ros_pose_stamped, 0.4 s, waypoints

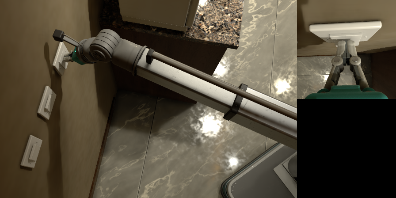R 650 -933 1213, 51 -51 -69, -71 -71 0, 0. Camera 664 -464 2062, -17 -24 -95, -83 55 1
pose: {position: {x: 0.6500, y: -0.9327, z: 1.2132}, orientation: {x: 0.849, y: -0.353, z: 0.364, w: 0.152}}
gripper: {position: 0.0000}

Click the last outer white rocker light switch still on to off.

pose: {position: {x: 0.6548, y: -0.8776, z: 1.2133}, orientation: {x: 0.848, y: -0.352, z: 0.366, w: 0.152}}
gripper: {position: 0.0015}
